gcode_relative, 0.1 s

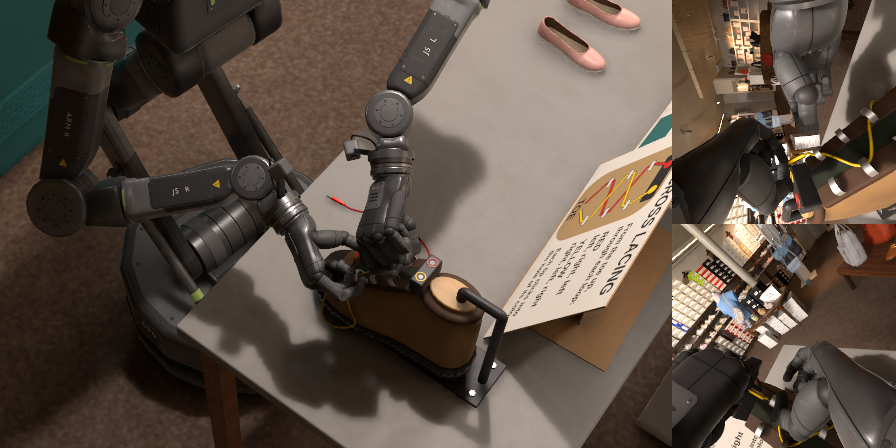R 522 -160 185, 79 58 -18, 55 -81 -18, 6, tips 18 32 106, 18 62 108, 6 43 74, -10 40 66, -22 40 59. L 565 -133 214, 77 1 -64, -8 99 -8, 0, tips 17 -39 106, 19 -51 108, 7 -45 62, -11 -43 57, -22 -42 51. Base. Camera 1059 -810 1591, -38 40 -84, 69 72 3

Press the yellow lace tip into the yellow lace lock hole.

T1 G91 G1 X7.4 Y9.6 Z4.2 A-1.3 B2.7 C-1.5 S6.1
T2 G91 G1 X-0.4 Y-0.3 Z0.2 A0.0 B0.0 C0.0 S0.4
T2 M100 (thumb) 0.0 -3.0 -3.0
T2 M100 (index) 0.0 3.0 -3.0
